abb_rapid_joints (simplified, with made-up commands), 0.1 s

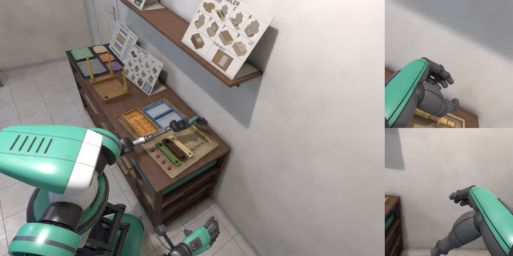R joints 69 54 -48 114 -99 44 -147, 531 -55 341, 10 64 -76, 84 36 41, 96, tips 15 -12 123, 21 106 124, 4 106 125, -13 107 122, -28 104 102. L joints 9 34 34 83 26 -25 66, 544 667 157, 91 -6 -40, -16 -97 -20, 31, tips 15 -24 125, 21 -70 126, 4 -70 126, -13 -70 121, -28 -72 109. Torso joints 247. Base. Camera 427 -359 1191, 2 69 -72, 99 10 12
T_ROB_R: MoveAbsJ [68.7,54.5,-47.7,113.8,-99.0,44.4,-146.8], v10, fine, tool0;
T_ROB_R: g_MoveTo 96.0;
T_ROB_R: Set_thumb [15.0,-12.1,123.0];
T_ROB_R: Set_index [21.1,105.7,124.2];
T_ROB_R: Set_middle [4.0,106.4,125.3];
T_ROB_R: Set_ring [-12.5,106.7,121.6];
T_ROB_R: Set_little [-28.1,104.4,102.2];
T_ROB_L: MoveAbsJ [8.6,33.6,33.5,83.1,26.3,-24.5,66.4], v10, fine, tool0;
T_ROB_L: g_MoveTo 30.8;
T_ROB_L: Set_thumb [14.8,-24.1,124.7];
T_ROB_L: Set_index [21.0,-69.8,125.7];
T_ROB_L: Set_middle [4.0,-69.9,125.6];
T_ROB_L: Set_ring [-12.5,-69.7,121.1];
T_ROB_L: Set_little [-27.6,-71.9,109.5];
Set_torso [247.1];
Set_base [0.0,0.0,0.0];

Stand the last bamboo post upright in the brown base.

T_ROB_R: Set_thumb [14.9,-12.0,123.1];
T_ROB_R: Set_index [21.1,105.6,124.3];
T_ROB_R: Set_middle [3.9,106.3,125.3];
T_ROB_R: Set_ring [-12.6,106.7,121.6];
T_ROB_L: MoveAbsJ [6.0,40.5,31.5,82.6,29.5,-29.0,63.4], v300, fine, tool0;
T_ROB_L: g_MoveTo 30.7;
T_ROB_L: Set_thumb [14.7,-24.7,124.6];
T_ROB_L: Set_index [21.0,-69.8,125.8];
T_ROB_L: Set_middle [4.0,-69.8,125.7];
T_ROB_L: Set_ring [-12.6,-69.6,121.1];
T_ROB_L: Set_little [-27.8,-72.0,109.5];
